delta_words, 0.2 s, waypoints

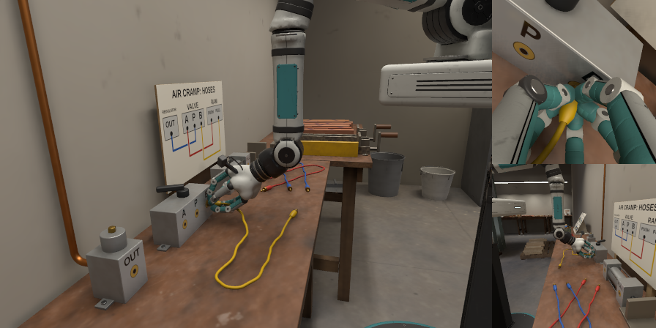R -99 326 808, -79 58 21, 41 25 87, 8, tips 0 -11 144, 11 -3 144, 4 10 144, -8 12 147, -14 -7 147. Base. Camera 380, -1 27 96, 100 4 0

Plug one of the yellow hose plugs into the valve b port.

R left 8 down 2 away 2 cw 3 tipleft 2 open 27t500528476i462511461m478466461r526463456l542518456 B500500500
